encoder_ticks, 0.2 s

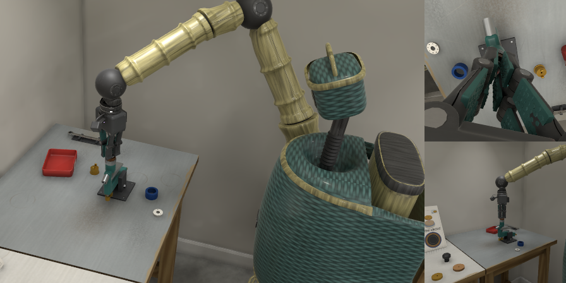R joints 151 10 36 101 -28 -63 163, 684 -5 198, 0 -2 -100, 87 -50 0, 6. Torso joints 483. Camera 244 1119 1033, 10 -84 -54, -97 -20 13
3761,2156,2454,3194,1732,1334,3898,6,483

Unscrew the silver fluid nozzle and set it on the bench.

3723,2206,2519,3194,1656,1301,3666,0,483
